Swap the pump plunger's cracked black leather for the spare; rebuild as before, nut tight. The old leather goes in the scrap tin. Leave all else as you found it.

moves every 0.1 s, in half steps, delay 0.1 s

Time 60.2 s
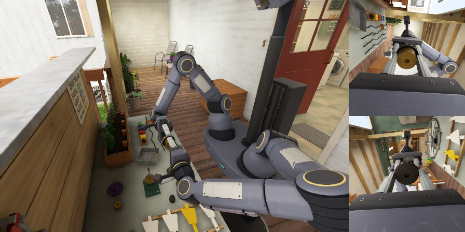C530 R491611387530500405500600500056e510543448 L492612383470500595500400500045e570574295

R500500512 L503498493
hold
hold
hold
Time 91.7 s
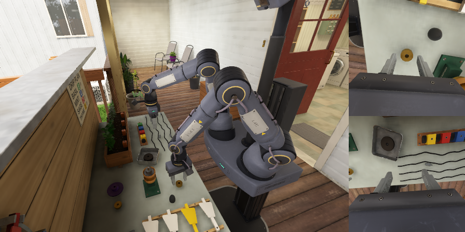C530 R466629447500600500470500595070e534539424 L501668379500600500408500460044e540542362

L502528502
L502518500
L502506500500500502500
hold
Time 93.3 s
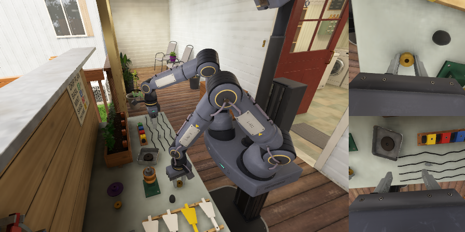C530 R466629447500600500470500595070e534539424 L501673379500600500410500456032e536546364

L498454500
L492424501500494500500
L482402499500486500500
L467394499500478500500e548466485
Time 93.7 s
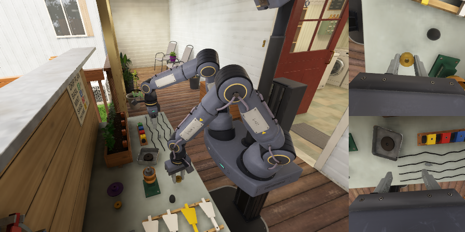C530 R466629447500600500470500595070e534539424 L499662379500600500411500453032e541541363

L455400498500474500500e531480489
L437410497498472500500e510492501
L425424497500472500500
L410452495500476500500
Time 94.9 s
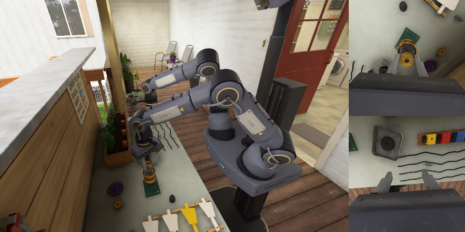C530 R466629447500600500470500595070e534539424 L467638377500600500429500429032e537545364

L500510500
L502512500
L502512500
L502512502
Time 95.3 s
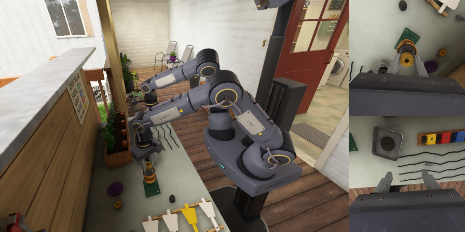C530 R466629447500600500470500595070e534539424 L467640377500600500429500429032e536545364

L502512500
L502506500
hold
hold
L502500500498510502500
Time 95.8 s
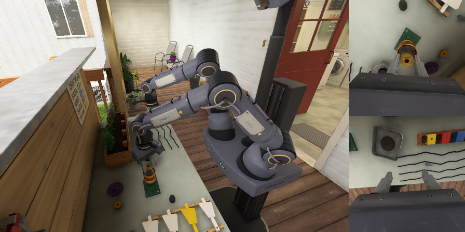C530 R466629447500600500470500595070e534539424 L467642377500600500429500429032e535546365

L502500500498528502500
L502500500500562500500
L502500500500592500500
L502500500500608502500
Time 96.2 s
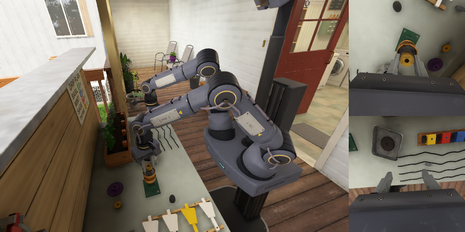C530 R466629447500600500470500595070e534539424 L467642377500600500415500447032e535546363

L502500500500614500500e494514460
L502500500500612500500
L502500500500612500500
L502500500500612500500
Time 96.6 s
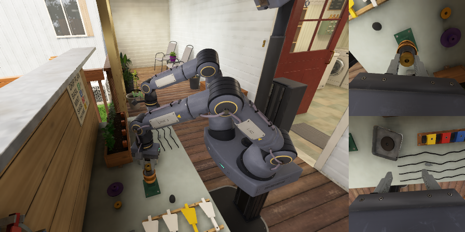C530 R466629447500600500470500595070e534539424 L467642377500600500403500525032e534548356

L500500500500612500500
L500500500500616500500
L500500500500616500500
L500500500500614500500e491522469
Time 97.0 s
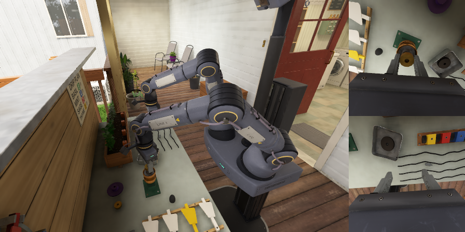C530 R466629447500600500470500595070e534539424 L467642377500600500452500588032e534551350

L500500500500610500500
L500500500500612500500
L500500500500612500500
L500500500500612500500
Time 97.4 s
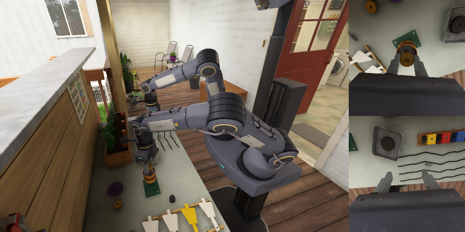C530 R466629447500600500470500595070e534539424 L467642377500600500523500597032e532555344

L500500502500612500500
L502500502500612500500e492526475
L502500502500612500500
L502500502500612500500
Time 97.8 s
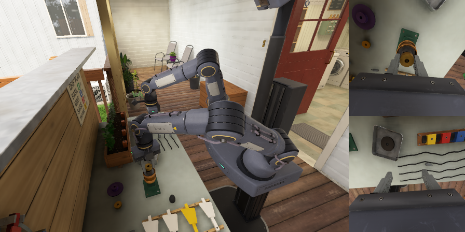C530 R466629447500600500470500595070e534539424 L467642377500600500592500540032e531559339

L502500502500612500500
L502500502500612500500
L502500502500612500500
L502500502500612500500e490528483
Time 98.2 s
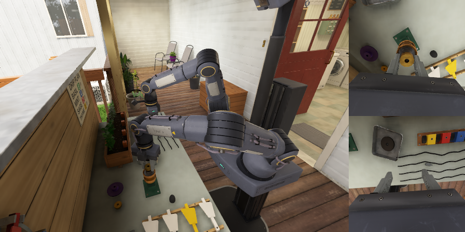C530 R466629447500600500470500595070e534539424 L467642377500600500592500460032e531563335

L502500502500614500500
L502500500500612500500
L502500500500608500500
L502500500500586500500
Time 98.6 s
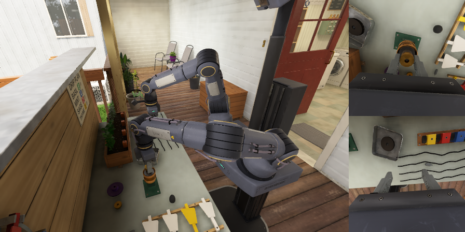C530 R466629447500600500470500595070e534539424 L467642377500600500533500406032e529567332

L502500500498558500500
L502500500498530500500
hold
hold
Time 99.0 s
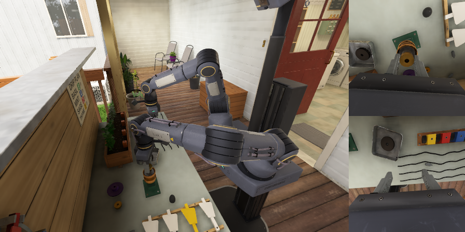C530 R466629447500600500470500595070e534539424 L467642377500600500487500401032e529569331

L502500500500488500510
L502500500500472500500e496502503
L502500500498438500500
L502500500500406500500
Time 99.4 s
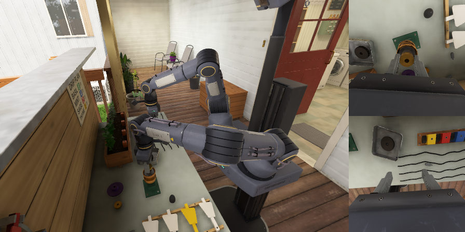C530 R466629447500600500470500595070e534539424 L467642377500600500496500400032e529569331

L502498502500388500500e502484514
L502496502500388500500
L502498502500390500500
L502498500500388500500
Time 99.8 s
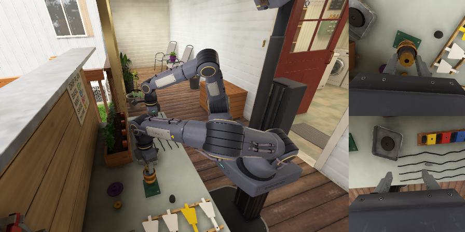C530 R466629447500600500470500595070e534539424 L467642377500600500565500424042e530566333

L502498502500386500500
L502498502500386500500e502486516
L502498502500386500500
L502500500500388500500
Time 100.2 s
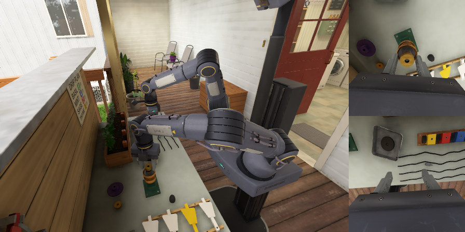C530 R466629447500600500470500595070e534539424 L467642377500600500600500496042e531561337

L502498500500386500500
L502498500500386500500
L502498502500386500500
L502498502500388500500e501486520
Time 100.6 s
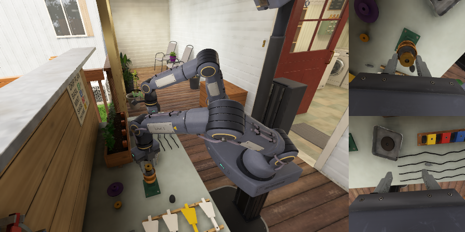C530 R466629447500600500470500595070e534539424 L467642377500600500571500571042e532557342

L502498500500388500500
L502498500500386500500
L502498500500388500500
L502498502500388500500
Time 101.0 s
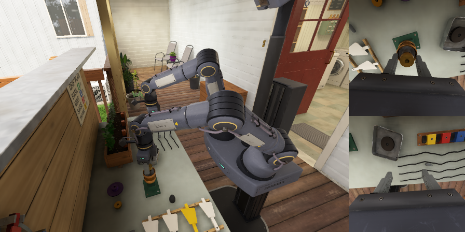C530 R466629447500600500470500595070e534539424 L467642377500600500496500600042e533553346

L502498500500388500500
L502498500500386500500e501490524
L502498500500388500500
L502500500500388500500
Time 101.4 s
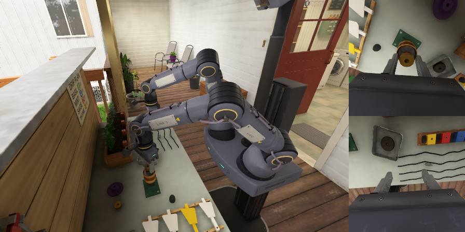C530 R466629447500600500470500595070e534539424 L467642377500600500424500565042e534550352

L502500502500386500500
L502498502500390500483
L502498500498416500500
L502498500498444500500
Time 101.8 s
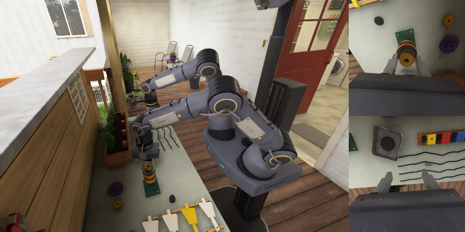C530 R466629447500600500470500595070e534539424 L467642377500600500401500489042e535547359

L502500500500482502500
L502500500500516502500e498506486
L502500500500560500500
L502500500500596500500
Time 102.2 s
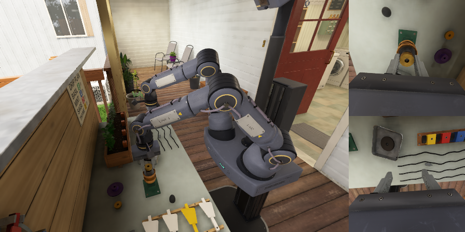C530 R466629447500600500470500595070e534539424 L467642377500600500404500471033e535547360

L502500500500612500500
L502500500500612500490
L502500500500612500500
L500500500500612500500
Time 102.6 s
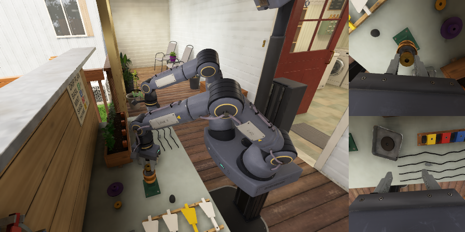C530 R466629447500600500470500595070e534539424 L467642377500600500410500544033e534549354

L500500500500612500500
L500500500500614500500e491520467
L500500500500614500500
L500500500500612500500
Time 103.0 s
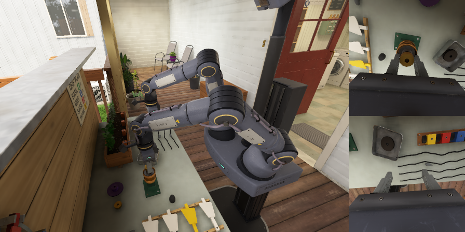C530 R466629447500600500470500595070e534539424 L467642377500600500472500596033e533552348

L500500500500610500500
L500500500500614500500
L500500502500612500500
L500500502500612500500e492526475
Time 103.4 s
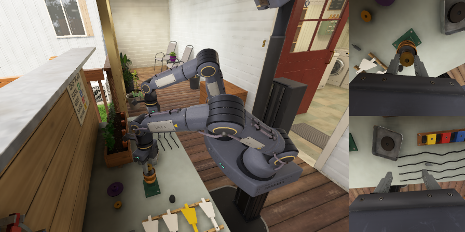C530 R466629447500600500470500595070e534539424 L467642377500600500551500586033e532556343

L500500502500614500500
L500500502500610500500
L500500502500612500500
L500500502500612500500
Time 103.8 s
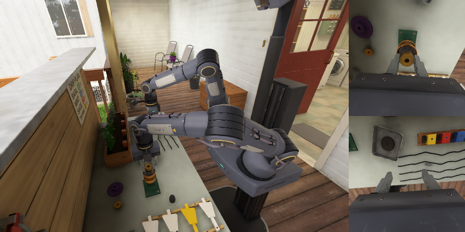C530 R466629447500600500470500595070e534539424 L467642377500600500598500521033e531560338

L502500502500614500500
L502500502500612500500e491528481
L502500502500612500500
L502500502500612500500
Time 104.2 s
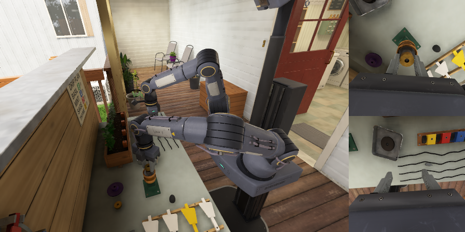C530 R466629447500600500470500595070e534539424 L467642377500600500582500442033e530564334

L502500502500616500500
L502500502500608500500
L502500502500586498500
L502500502500558500500e493518493
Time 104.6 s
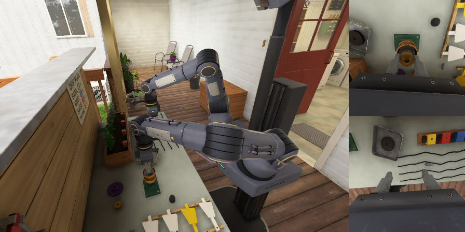C530 R466629447500600500470500595070e534539424 L467642377500600500514500401033e529568331

L502500500500532500500
hold
hold
hold
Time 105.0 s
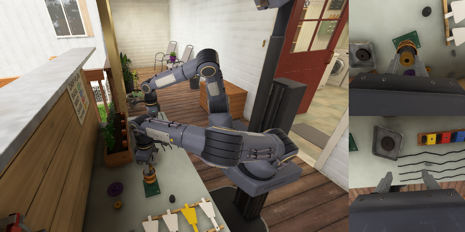C530 R466629447500600500470500595070e534539424 L467642377500600500487500401033e529570330

L502500500500488500510
L502500500500472500509
L502500500500438500500
L502500500500406500500
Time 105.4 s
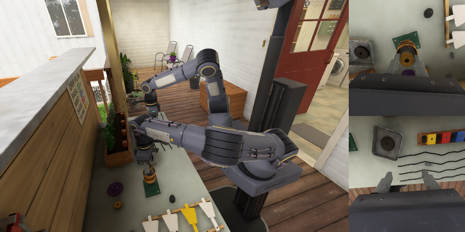C530 R466629447500600500470500595070e534539424 L467642377500600500496500400033e529570331

L502500502500390500500e502484512
L502496502500388500500
L502498502500388500500
L502498500500388500500
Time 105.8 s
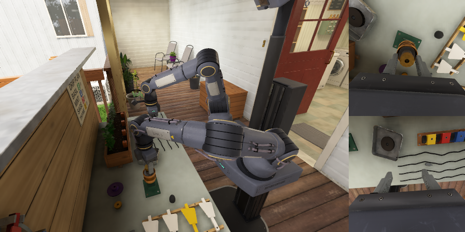C530 R466629447500600500470500595070e534539424 L467642377500600500565500424042e529566333

L502498502500388500500e502484516
L502498502500388500500
L502498500500388500500
L502498500500388500500
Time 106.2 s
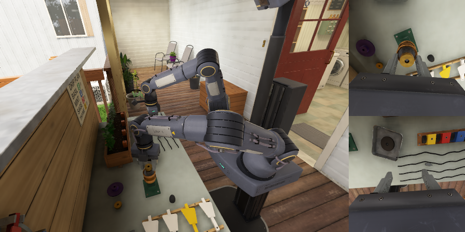C530 R466629447500600500470500595070e534539424 L467642377500600500600500496042e531561337

L502498500500386500500
L502498502500386500500e503486520
L502498502500388500500
L502500500500386500500
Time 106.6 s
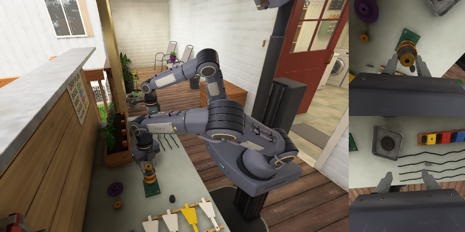C530 R466629447500600500470500595070e534539424 L467642377500600500571500570042e532557341

L502498500500390500500
L502498502500386500500
L502498502500388500500e501488522
L502498500500386500500
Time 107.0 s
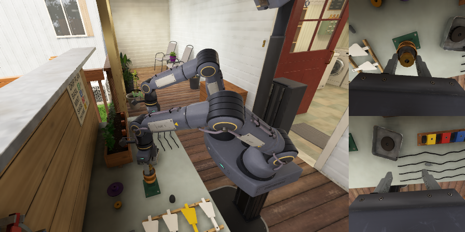C530 R466629447500600500470500595070e534539424 L467642377500600500497500600042e533553346

L502498500500386500500
L502498500500388500500
L502498500500386500500
L502498500500386500500
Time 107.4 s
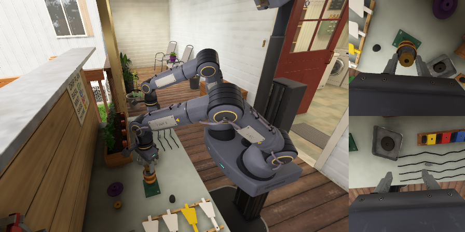C530 R466629447500600500470500595070e534539424 L467642377500600500425500566042e534550352

L502498502500388500500e502492526
L502498502500392500483
L502500500500416500500
L502500500498444500500
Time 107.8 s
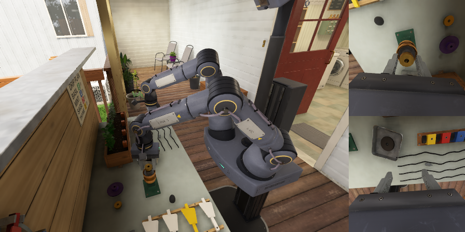C530 R466629447500600500470500595070e534539424 L467642377500600500401500489042e534548358

L502498500500482500500
L502498500500518502500
L502498500500560502500
L502498500500594500500
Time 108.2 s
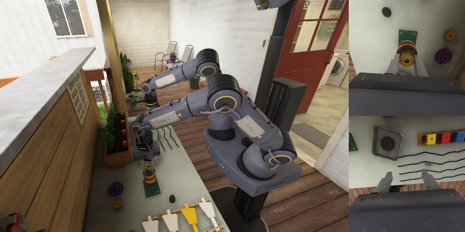C530 R466629447500600500470500595070e534539424 L467642377500600500404500471033e535547360

L502498500500610500500
L502498500500612502490e495516464
L502498500500614500500
L500498500500614500500
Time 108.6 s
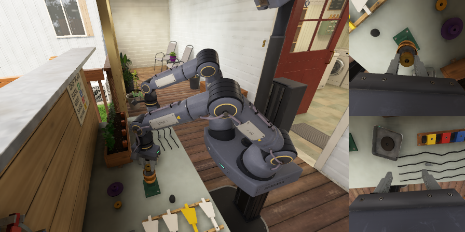C530 R466629447500600500470500595070e534539424 L467642377500600500410500543033e534549354

L500498500500614500500
L500498500500614500500
L500498500500612500500
L500498500500614500500e491522469
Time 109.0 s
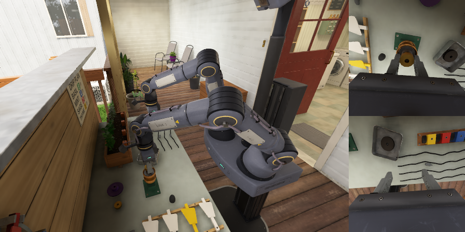C530 R466629447500600500470500595070e534539424 L467642377500600500471500596032e533552348

L500498500500612500500
L500498500500612500500
L500498502500614500500
L500498502500614500500
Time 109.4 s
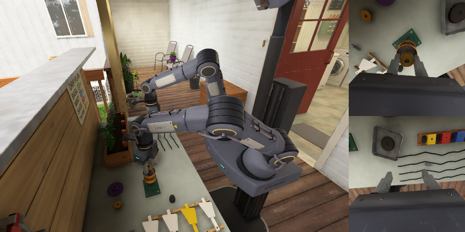C530 R466629447500600500470500595070e534539424 L467642377500600500551500586032e532556342

L500498502500614500500
L500498502500614500500e493526477
L502498502500612500500
L502498502500612500500
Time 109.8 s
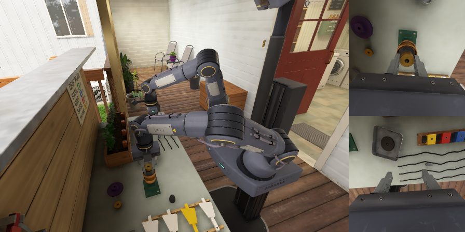C530 R466629447500600500470500595070e534539424 L467643377500600500598500521032e531560338

L502498502500612500500
L502498502500614500500
L502498502500612500500e491526483
L502498502500614500500
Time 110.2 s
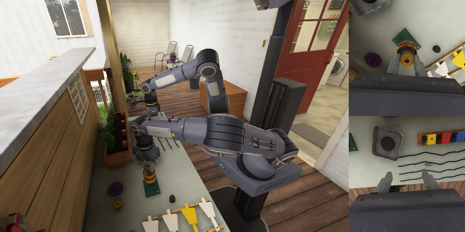C530 R466629447500600500470500595070e534539424 L467643377500600500582500443032e530564334

L502498502500616500500
L502498502500608500500
L502498500500586500500
L502498500500558500500
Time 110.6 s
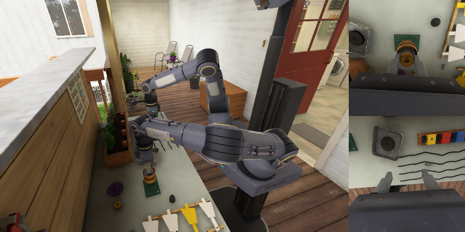C530 R466629447500600500470500595070e534539424 L467643377500600500514500401032e529569331

L502498500500530500500
hold
hold
L502498500500488500510e496506501
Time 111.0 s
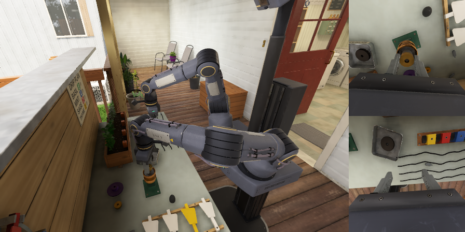C530 R466629447500600500470500595070e534539424 L467643377500600500487500401032e529570330

L502498500500472500500
L502498500500438500500
L502498500500406500500
L502498502500390500500e500484514
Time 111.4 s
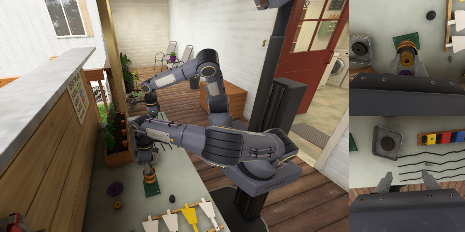C530 R466629447500600500470500595070e534539424 L467643377500600500510500400036e529569331

L502498502500390500500
L502500502500386500500
L502498500500386500500
L502498500500388500500
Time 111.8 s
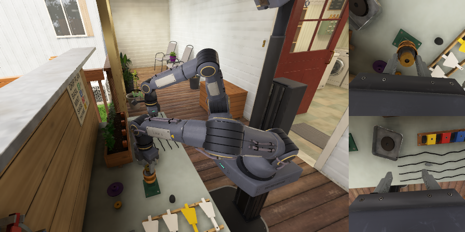C530 R466629447500600500470500595070e534539424 L467643377500600500579500438042e530565334

L502498500500386500500e502486516
L502498502500386500500
L502498502500384500500
L502498502500390500500
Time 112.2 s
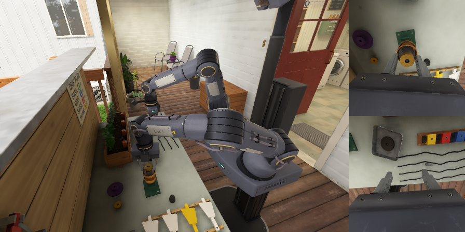C530 R466629447500600500470500595070e534539424 L467643377500600500599500517042e531561337

L502498500500390500500
L502498500500388500500e503486518
L502498500500386500500
L502498502500386500500
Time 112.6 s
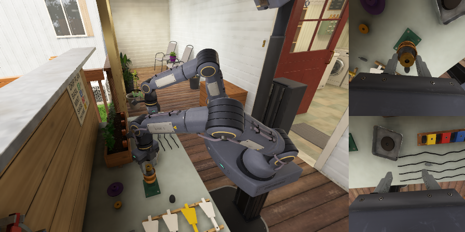C530 R466629447500600500470500595070e534539424 L467643377500600500555500583042e532556342

L502498502500388500500
L502498500500388500500
L502500500500388500500
L502498500500388500500e503490522
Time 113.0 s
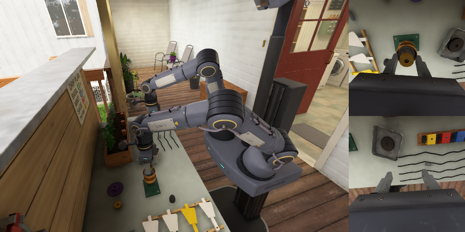C530 R466629447500600500470500595070e534539424 L467643377500600500476500597042e533553348

L502498502500390500500
L502498500500388502500
L502498502500388502500
L502498500500388500500
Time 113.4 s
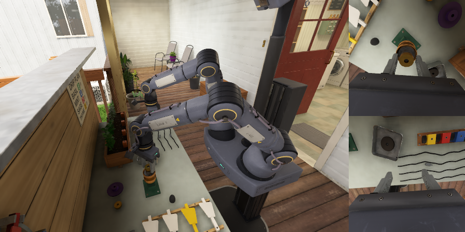C530 R466629447500600500470500595070e534539424 L467643377500600500412500548042e534550353

L502498500500394500483
L502500500500414500500
L504500501500442500500e499498510
L502498500500482500500
